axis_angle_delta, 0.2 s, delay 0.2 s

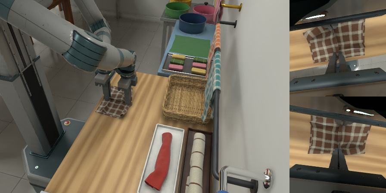R 498 -6 834, 0 0 -100, 4 100 0, 2. L 386 -3 834, 0 0 -100, -5 -100 0, 10. Base. Camera 766 -798 1616, -17 73 -67, 97 25 3

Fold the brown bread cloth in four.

right position: 0.0 -0.1 3.1; rotation: -0.31 0.95 0.00 0.6; gripper: 0.0
left position: -0.1 0.1 3.0; rotation: 0.38 -0.93 -0.02 0.4; gripper: 0.6
base: 0.0 0.0 0.0
